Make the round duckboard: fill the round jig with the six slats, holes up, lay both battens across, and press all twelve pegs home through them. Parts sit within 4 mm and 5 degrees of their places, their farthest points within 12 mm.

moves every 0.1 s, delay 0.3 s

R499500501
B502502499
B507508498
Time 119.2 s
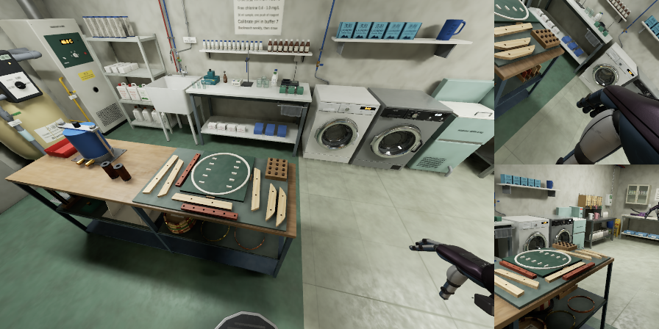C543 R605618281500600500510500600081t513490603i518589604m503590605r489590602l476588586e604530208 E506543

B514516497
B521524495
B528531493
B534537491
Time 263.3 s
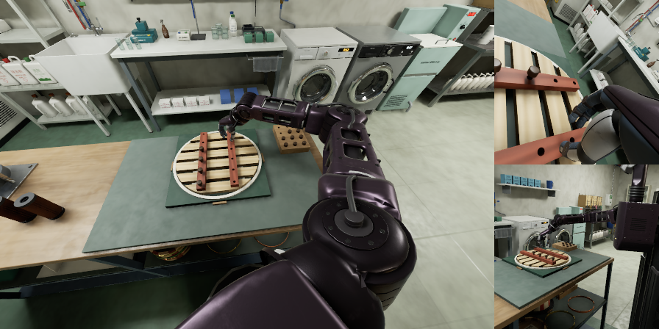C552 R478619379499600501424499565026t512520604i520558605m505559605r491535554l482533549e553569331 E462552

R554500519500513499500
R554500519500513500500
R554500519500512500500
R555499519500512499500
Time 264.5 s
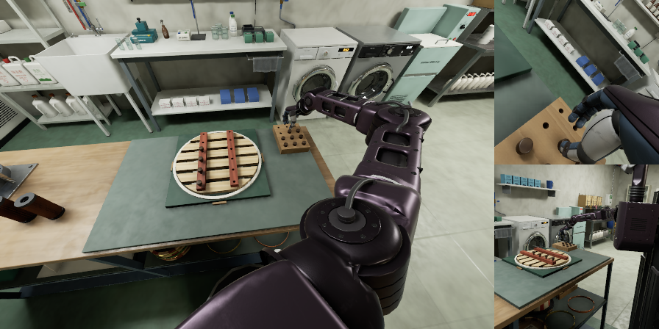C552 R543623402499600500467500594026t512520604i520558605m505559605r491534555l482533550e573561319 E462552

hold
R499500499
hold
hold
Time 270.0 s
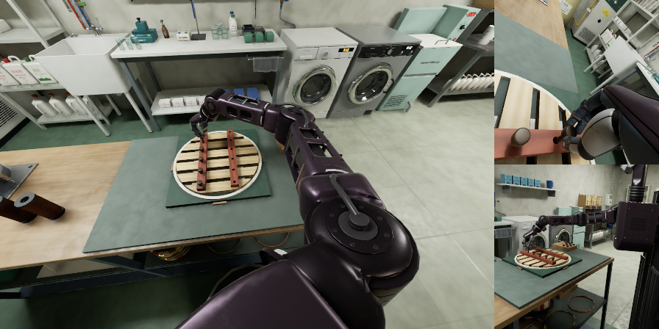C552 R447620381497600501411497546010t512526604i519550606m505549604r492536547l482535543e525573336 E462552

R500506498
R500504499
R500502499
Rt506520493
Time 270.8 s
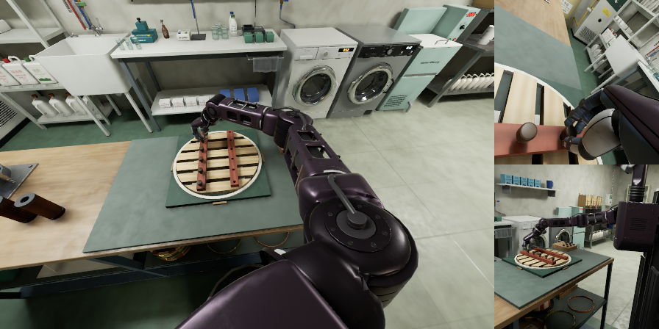C552 R447624381497600501411497546009t511527604i522548605m505549605r492536547l482535543e525575335 E462552

Rt500498500i500502500m500502500
R500499499t500496500i501504500m500504500
R500494499t501494499i501510499m500508499r500500501l500500501
R500488499t502494500i499509500m500507500r500497503l501498502
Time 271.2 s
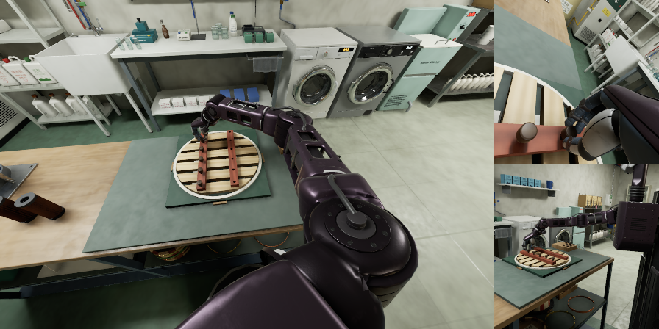C552 R447624381497600501411497546011t511526604i521549606m505549605r492536547l482535543e525575335 E462552

R504485499t501498500i498505500r500498505l501499504
R510488501500502500500t501500500r500499503l500499503
R525493504500504500500r500500502e523492500
R540497507500507499500r500501503l500500501
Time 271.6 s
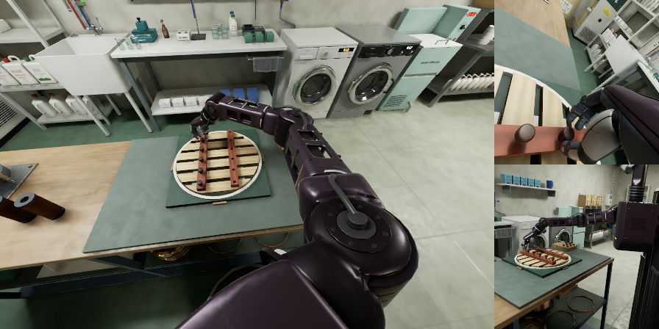C552 R447622381497600501411497546024t511520604i522557605m505556605r492535548l482534544e525574335 E462552

R551498509500508499500l500500501
R554499510500508500500r500500503l500500501
R556500511500509500500l500500501
R556500510499509500500l501500501
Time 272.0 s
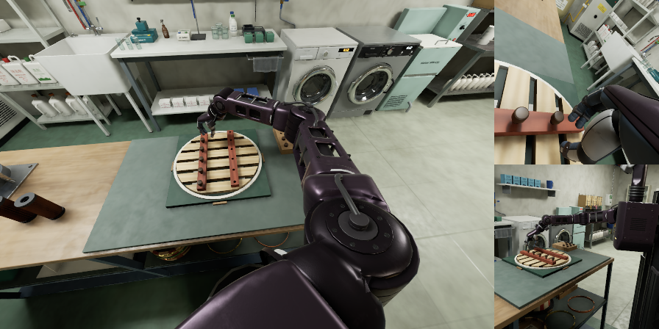C552 R457619383498600501414498551026t512520604i520558605m505558605r492534552l482533547e534571335 E462552

R556499510499509499500l501500502
R556499510500509499500
R555500510500509499500r500500501
R555499511500509500500
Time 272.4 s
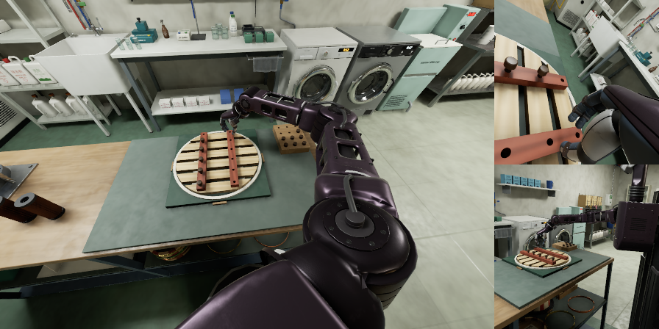C552 R479619388498600501421498561026t512520604i520558605m505558605r492534555l482533548e550569332 E462552

R555500511500509500500
R556499511500509499500
R555499510500509499500
R555500510500509499500
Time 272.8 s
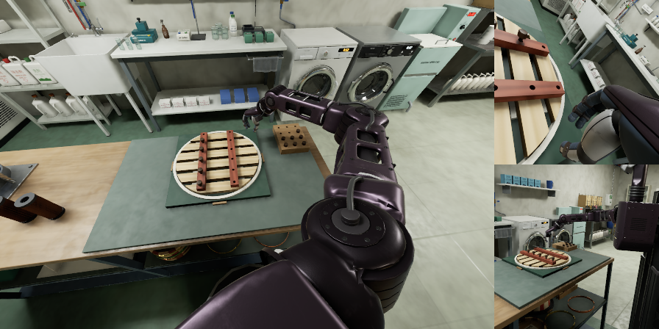C552 R502619393499600501429499571026t512520604i520558605m505558605r492534556l482533550e562566326 E462552

R555500511500509499500
R555500511499509500500
R555501511500509500500
R553505510500509499500
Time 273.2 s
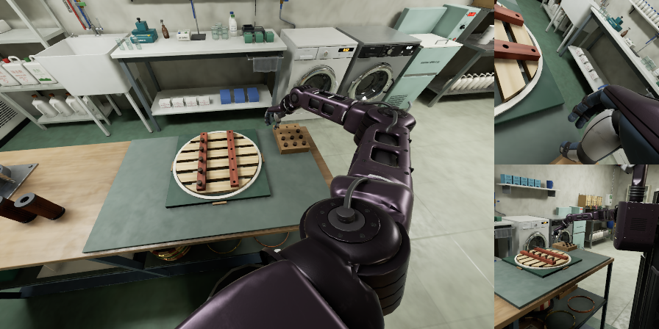C552 R525619398499600501439499579026t512520604i520558605m505558605r492534556l482533550e570563321 E462552

R542515508500507499500
R529525505500505499500
R515527502
R505523500
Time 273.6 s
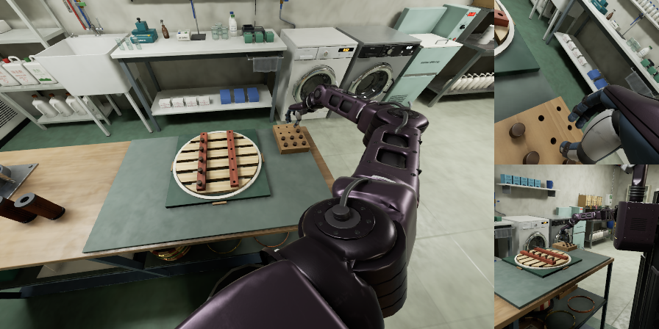C552 R548620403499600500449500586026t512520604i520558605m505558605r492534556l482533550e573563319 E462552

R500513499
hold
hold
hold
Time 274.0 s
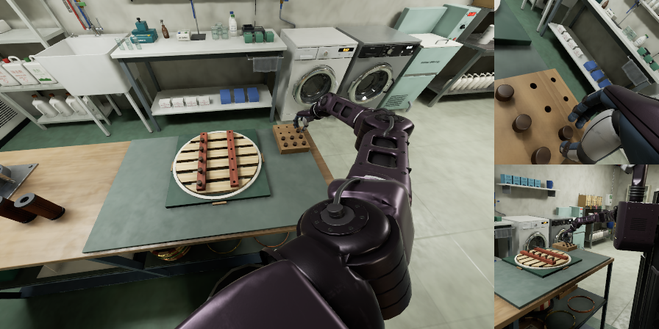C552 R556630404500600500453500588026t512520604i520558605m505558605r492534556l482533550e570567321 E462552

hold
hold
R498499499e498497503
hold
hold
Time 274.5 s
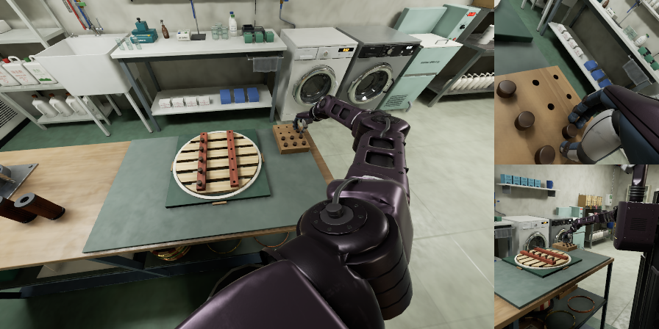C552 R556631404500600500453500588026t512520604i520558605m505558605r492534556l482533550e570568321 E462552

R499499499
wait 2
Rt500504500i500495500m500495500
R499500499
Ri500495500m500495500
Rt500503500i500495500m500495500
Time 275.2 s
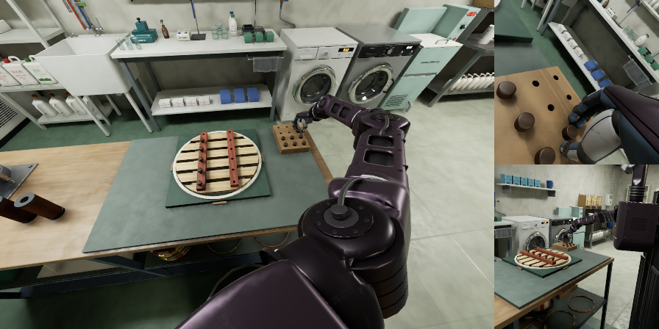C552 R556631404500600500453500588026t512520604i520558605m505558605r492534556l482533550e570567321 E462552

Rt500503500i500495500m500495500
Rt500503500i500494500m500495500
Rt500499500i500497500m500499500
R499498499t501506499i499497499m500498499r500500499
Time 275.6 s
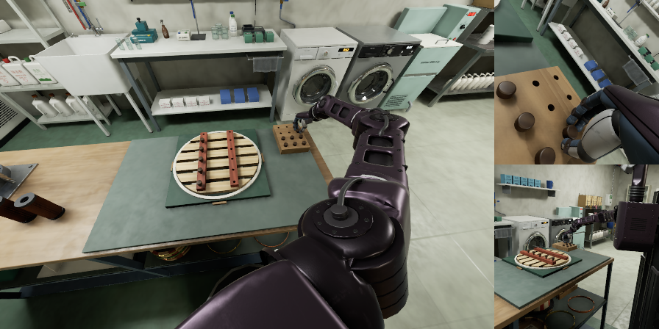C552 R556631404500600500453500588016t512524604i520552605m505552605r492534556l482533550e569567321 E462552

R500491499t501512496i498495497m500495497r500500497l500500498
R500481498t501514496
R499469498t501510497i499496498m500496498
R496463498i499495498r500500498l501500498
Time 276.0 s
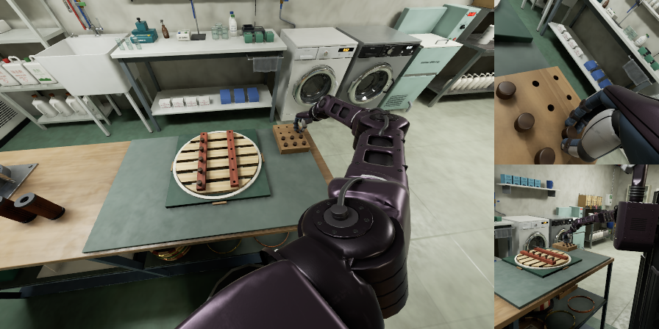C552 R556631404500600500453500588013t512524604i521549606m505550606r492534556l482533550e569567321 E462552

R487467498500498500500r500500498
R474476497500496500500r500500498l500500498
R458487496500494500500m499495498r500500498l500500498
R447494495500492500500r500500498
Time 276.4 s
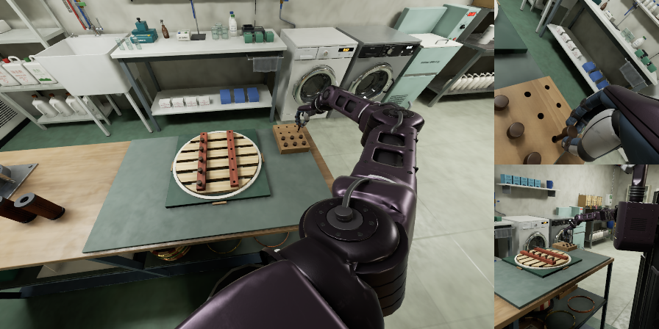C552 R556621404500600500453500588011t513526604i520550605m506549605r492534553l482533547e572562320 E462552

R443498495500491500500t501510497r499500498l500500498
R442499494500491501500t501511497i499494498r499500498
R442500494500491501500r500501498l500501499
R442500494500491500500
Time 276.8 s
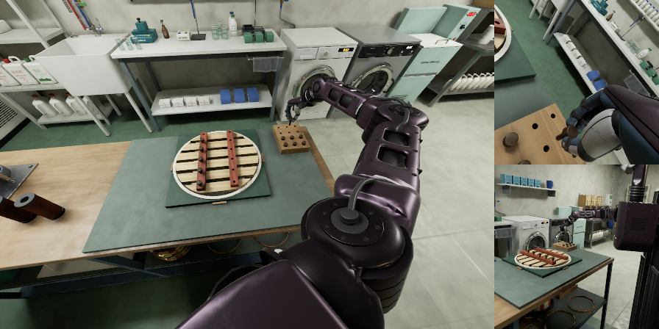C552 R541614403501600500446500584011t513526604i520550605m505549605r492534550l482533545e572561321 E462552

R442499494500490500500r500501499
R442499495500491500500t501512496m500495497r500501499l500501499
R442499495500491500500e469505514
R442500494500491500500i499493498r500501499e467503514
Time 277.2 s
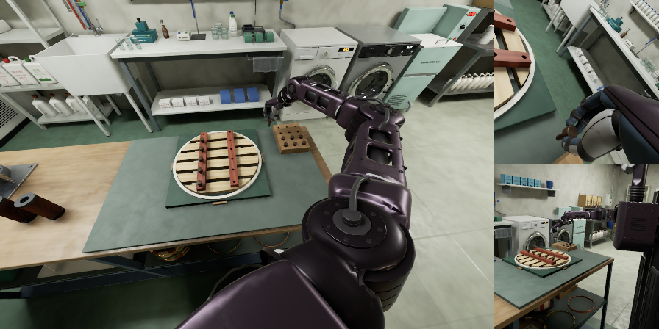C552 R517614401500600500436500577011t513526604i520550605m505549605r492535548l482534543e564564326 E462552

R443499494500491500500t500512496m500494498
R444499494500491500500
R443499494500491500500
R443499494501491501500
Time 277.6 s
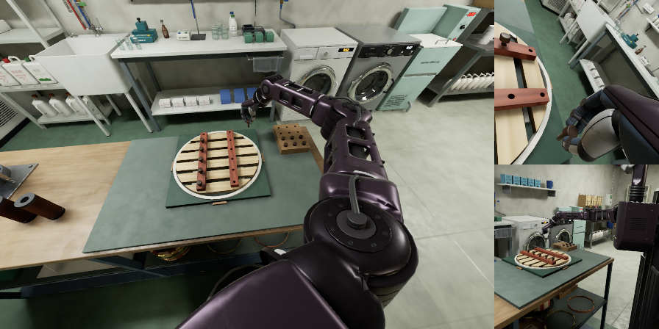C552 R494614399500600500426500568011t513526604i520550605m505549604r492536547l482535543e552566332 E462552

R442499494501491501500
R443499494500491500500
R447499494500492500500
R454500495501493500500
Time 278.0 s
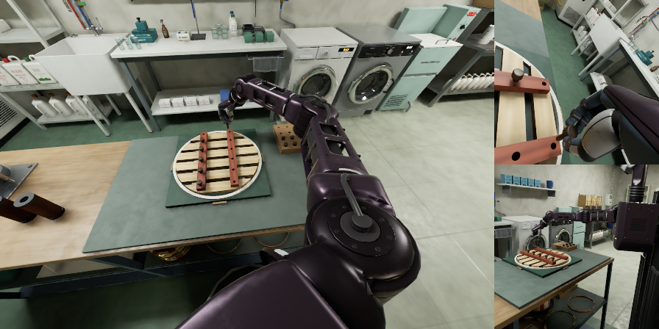C552 R470614397500600500418500558011t512526604i520550605m505549605r492536547l482535542e535568336 E462552

R471503496501495500500
R486505498
R496504499
hold
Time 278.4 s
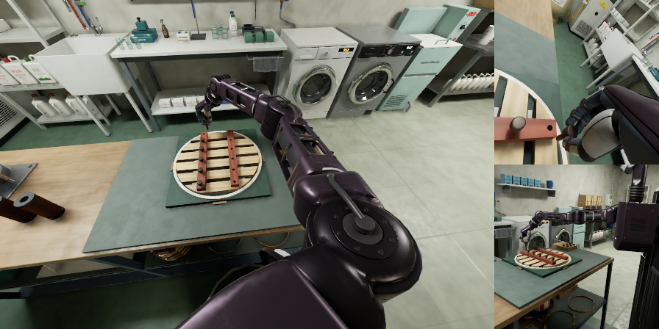C552 R449614395500600500412500548011t512526604i520550605m505549605r492536547l482535542e514568336 E462552

hold
hold
hold
hold
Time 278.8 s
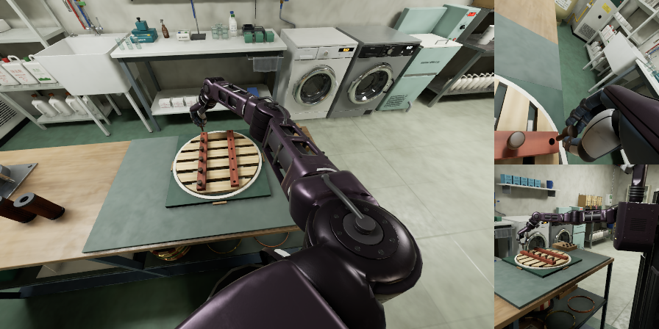C552 R445616395500600500411500546011t512526604i520550605m505549605r492536547l482535542e509569335 E462552

R501499499
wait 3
R500502498
R500506498501500501500
R500508498
R500507498501500501500
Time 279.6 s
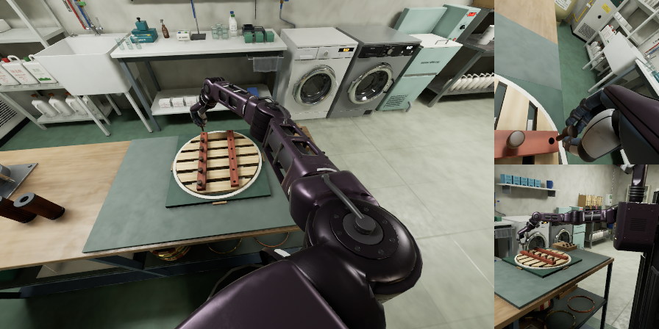C552 R445616395500600500411500546011t512526604i520550605m505549605r492536547l482535542e509569335 E462552

Rt502512497m500493497
R500500499
hold
hold
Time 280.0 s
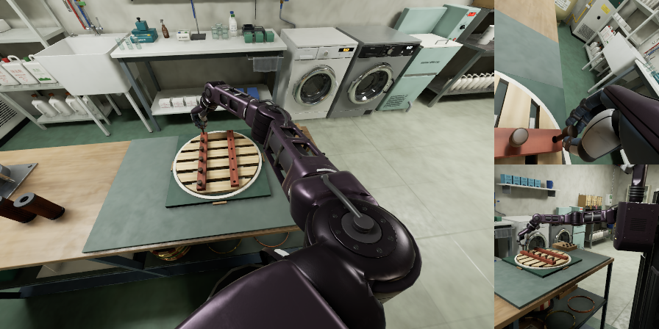C552 R445619395499600501411498546011t512526604i520550605m505549605r492536547l482535542e510571335 E462552

R500503498t501516494i498492497m499493496
R500507498t502518494i498491497m499492496
R499509498t502518493i498490496
R499509499m500491496
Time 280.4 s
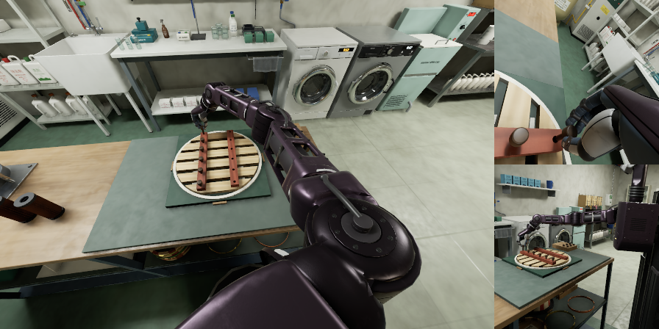C552 R446619395499600501411498546011t513526604i520549605m505549605r492536547l482535542e510571335 E462552

R500507499
R500505499
R500504498
hold
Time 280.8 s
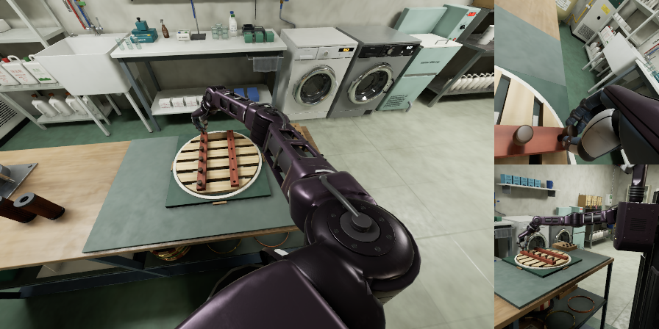C552 R445622395498600501411498546010t513527604i520549605m505549605r492536547l482535542e509572334 E462552

hold
hold
Rt501509497i499495498m500495498
Rt500501500i500499500m500499500
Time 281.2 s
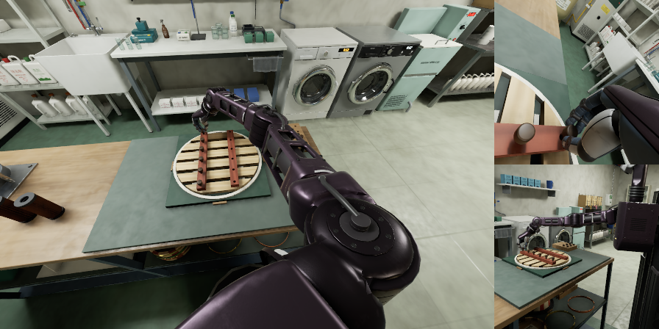C552 R445624395498600502411498546010t513527604i520549605m505549605r492536547l482535542e508573334 E462552

R500500499t500498500i500502500m500502500
R500499499t500496500i500504500m500505500
R500493498t500495500i500508500m500509500r500500501l500500501
R501487498t500495500i499507500r500498505l500498504
R505485498t500499500m500504500r500499504l500499503e511490504
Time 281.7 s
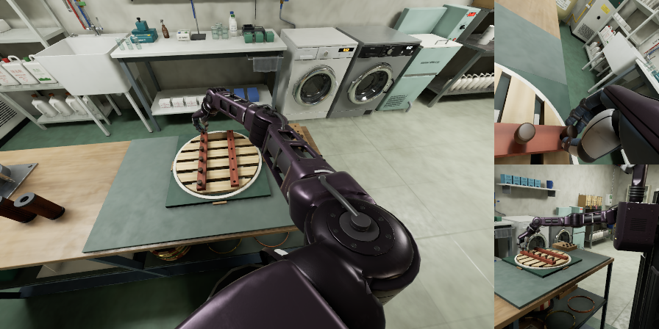C552 R445624395499600501411498546013t513525604i521550605m505550605r492536547l482535542e508573334 E462552

R513487498500502500500r500498504l501498503e520492505
R529492498500505500500r500499504l501499504
R544497497500507500500
R555499496499509500500r500500503
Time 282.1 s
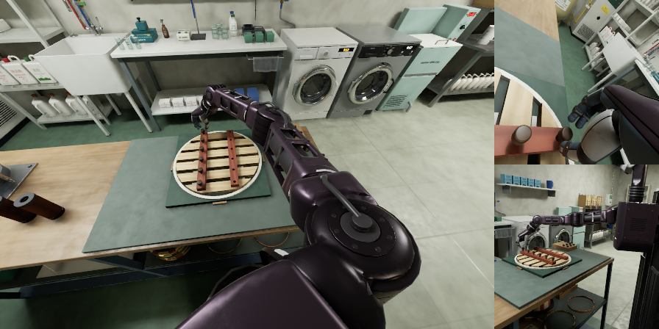C552 R446620395499600502411498546026t512520604i520558605m505558605r492534550l482533545e511571335 E462552

R558500495499509500500
R559499496499510499500l500500501
R558499496500510499500
R557499496499509500500
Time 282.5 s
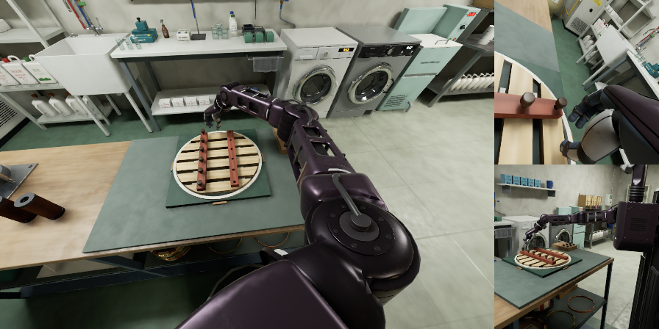C552 R462619394499600502416498554025t513521604i520558605m505558605r492533555l482532549e530571336 E462552

R559500496499509500500
R559499496499509500500
R558499496500510499500
R558500496500510499500
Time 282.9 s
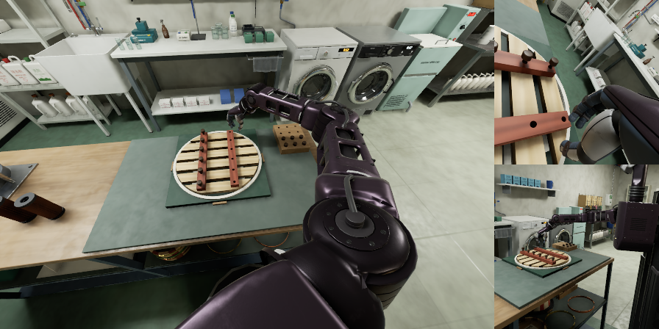C552 R486619393499600501424499565025t513521604i520558605m505558605r492534555l482532550e551569331 E462552

R558500497500510500500
R558501497499509500500
R557504497499509500500
R546514497500508499500
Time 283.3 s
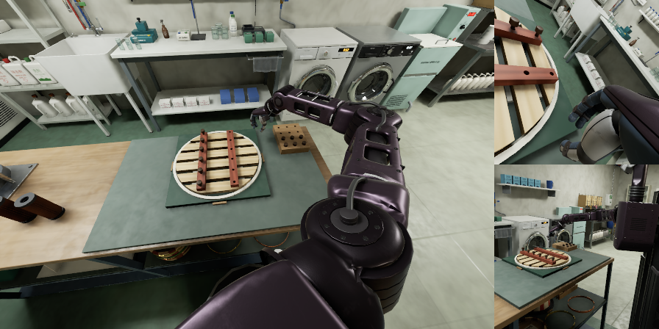C552 R510619392500600501434499575025t513521604i520558605m505558605r492534555l482532550e567564324 E462552

R532524498500506499500
R516528499
R505524499
R500514499
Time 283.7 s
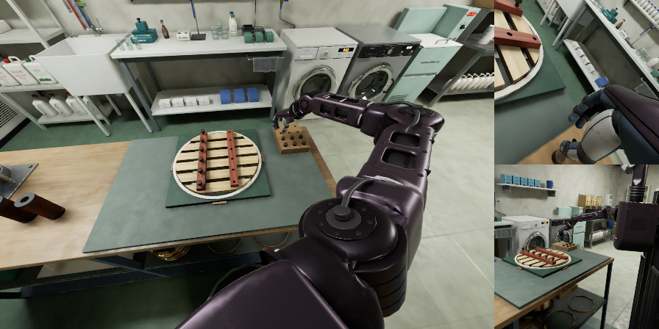C552 R532621392500600500444500583025t513521604i520558605m505558605r492534555l482532550e577560316 E462552

R499504499
hold
hold
hold
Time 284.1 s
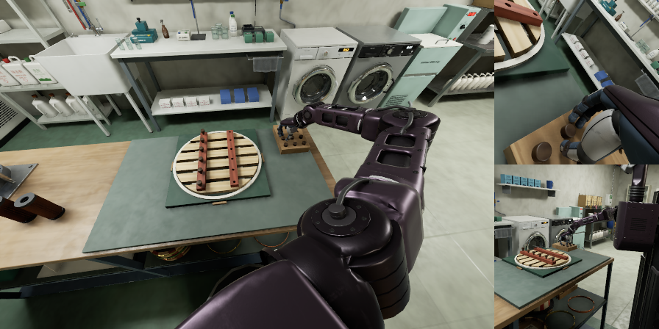C552 R537631391500600500446500584025t513521604i520558605m505558605r492534555l482532550e576562316 E462552

hold
R498500500
hold
R498499499
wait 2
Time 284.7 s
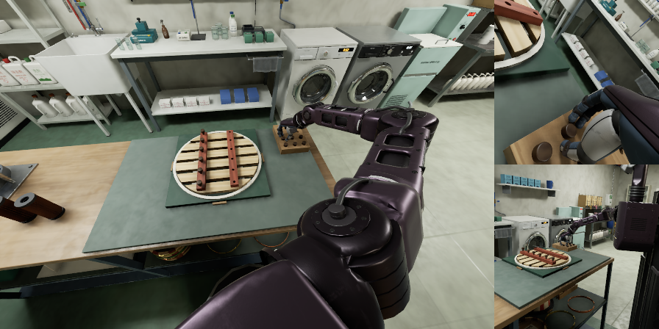C552 R537631391500600500446500584025t513521604i520558605m505558605r492534555l482532550e576562317 E462552

hold
R499500499t500503500i500496500m500496500
hold
R499501499i500496500m500496500
Rt500503500i500495500m500496500
Rm500496500
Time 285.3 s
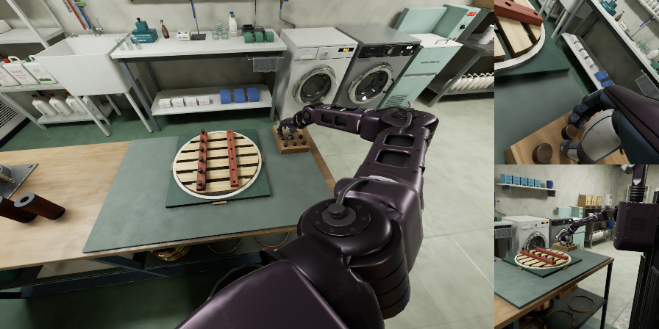C552 R537631391500600500446500584023t513521604i520558605m505557605r492534555l482532550e576562317 E462552

Ri500495500m500496500
Rt500498500i500499500m500495500
R499497499m500495500
R500490499t500504499i500498499m500499499
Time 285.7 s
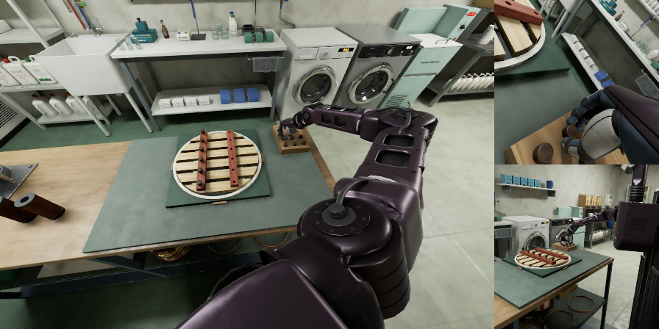C552 R537631391500600500446500584015t513525604i520552605m505552605r492534555l482532550e576562317 E462552

R500480499t501510498i499495498m500497498r500500498l500501498
R499468498t501509498m500498498l501500498
R496463496500499500500t500504499r500500497l501500498
R489467488500497500500t500503500i500498500m500499500l500500498
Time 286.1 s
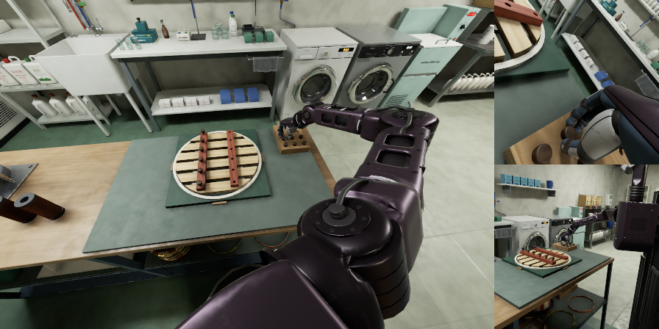C552 R537630391500600500446500584014t513523604i520551605m505549606r492534555l482532550e576561316 E462552

R479478477500494500500t499498503i501500502m500498502r500500502l500500502
R470489466500490500500t499498502i501500502
R463495459500488500500t500501501i500498501m500496501
R460499456500487500500t500505500i500495500l500500501
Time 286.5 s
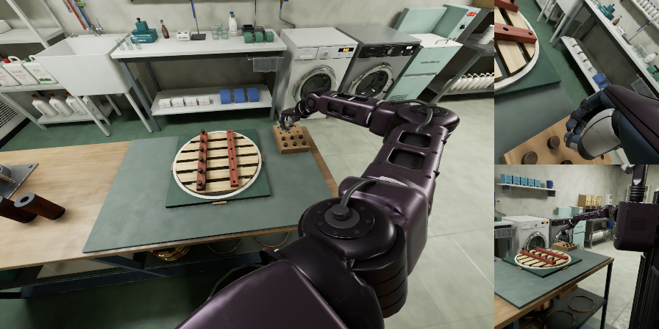C552 R535617390500600500444500583002t513532602i519546604m505547604r492533553l483533547e579557314 E462552

R472500469499491500500
R488500486t500505500
Rt500504499i499496499m500497499
Rt501509497i498495498m499495498r500501498l500500498
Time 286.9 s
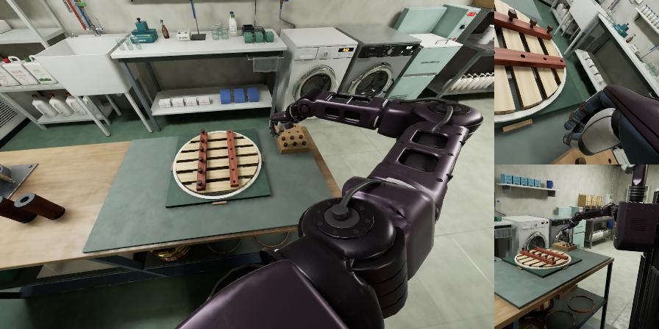C552 R522614374501600501432500574000t513532604i520545606m505543606r492533555l482533550e582554311 E462552

Rt500504498i499497499m500497498r500500497
Ri500498499m500498499
Rt500504499r499500498l500501499
R500499501
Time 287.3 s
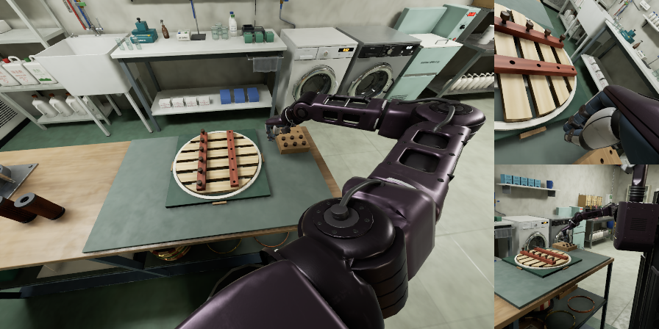C552 R519614371501600500430501571000t513535605i520542605m505542605r492534555l482533550e582554311 E462552

R504499505500502500500t500499500i500503501m500503500r500501500
R511500512501504500500t500491500i500511501m500511500r500500502l500500501
R520501523501507500500t500486500i501515501m500515500
R528503531500509500500i500514500m500513500l500500501
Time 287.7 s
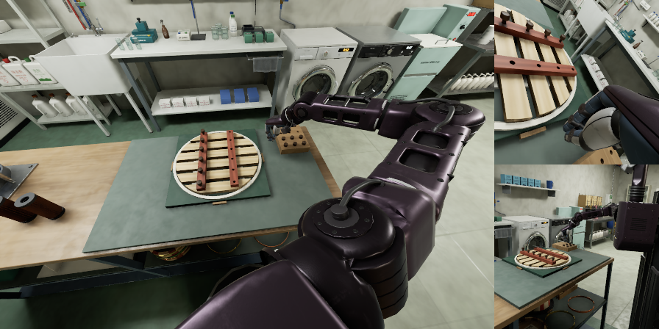C552 R519614371501600500430501571000t513535605i520541605m506542605r491534552l482533548e582554311 E462552

R531512535500510500500i499508499r500500502l500500501
R529522533500510500500i499503499
R522530525500508500500
R515533516501505500500
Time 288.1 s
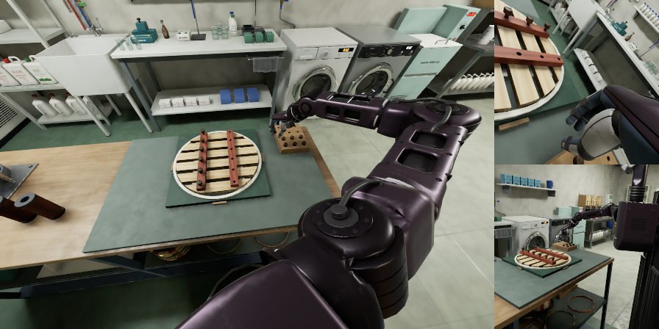C552 R527614380500600500437500577019t513523605i521555606m506556605r492534554l482533549e582555312 E462552

R507528507
R501520501501501499500
R499510499
hold
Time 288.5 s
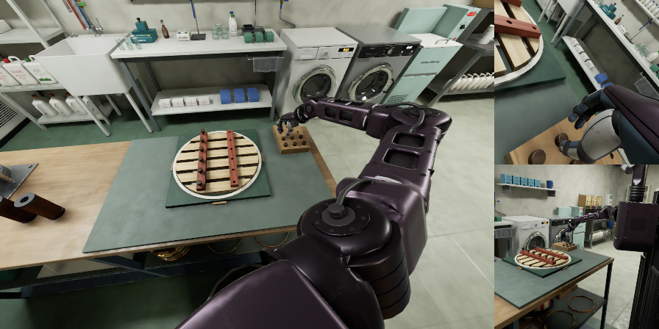C552 R536626391499600500445500584025t513521605i520558605m506558605r492534555l482533549e578560315 E462552

hold
Rt500502500i500499500m500499500l501499501
R499500499t500506500i500495500m500495500
hold
Rt500505500i500495500m500495500
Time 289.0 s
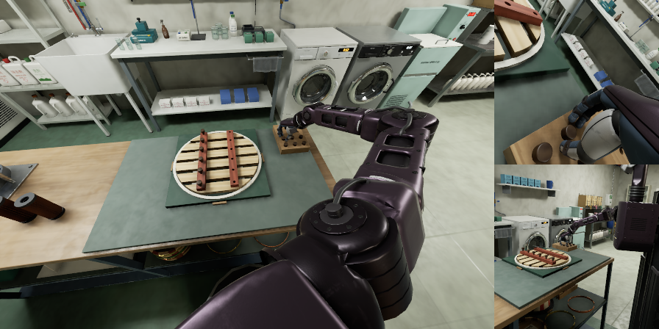C552 R537631391500600500446500584025t513521605i520558605m506558605r492534555l482533549e576562316 E462552

R499500499t500505500i500495500m500495500
Rt500501500i500497500m500495500
Rt500502499i500499499m500499499
Rt501508497i499497498m499498498r500500499l500500499
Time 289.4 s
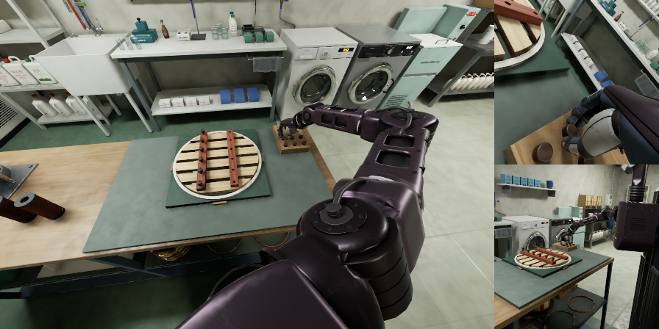C552 R537631391500600500446500584014t513526605i520553606m506553605r492534556l482532550e576562316 E462552

R499498499t501514495i499494498m499496497r500500497l500500498
R499490499t502516495i499492498m499493497
R499479499l501500498
R499468499r500500498l501501498
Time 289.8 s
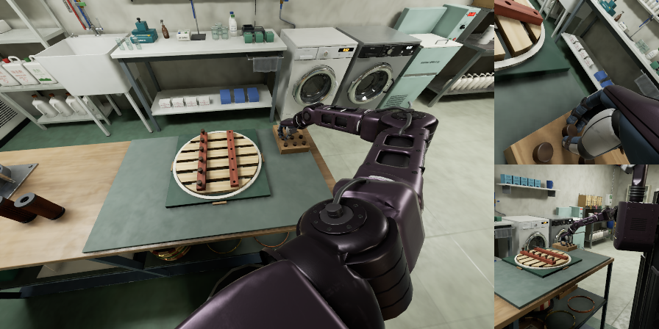C552 R537631391500600500446500584012t513527604i520552605m505551605r492534555l482532550e576562316 E462552

R497463497500499500500t501513496i498491497r500500498
R489468488500497500500r500500498l500500498
R479478477499493500500
R470488466500489500500r500500498l500500498
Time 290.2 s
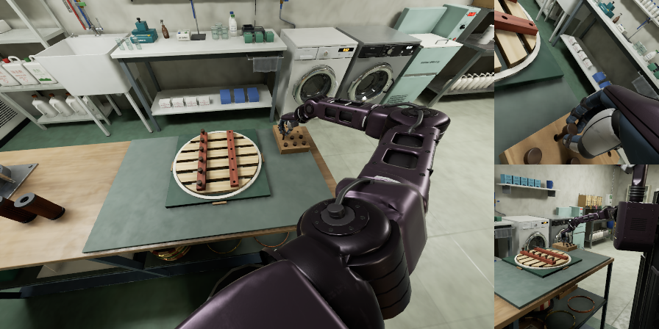C552 R537622391500600500446500584010t513529604i521553605m504551605r492534552l483533547e578559315 E462552

R463495458500487500500
R459499454500486500500
R459500454499486500500m501495498r500501498l500501499
R460501455499486501500
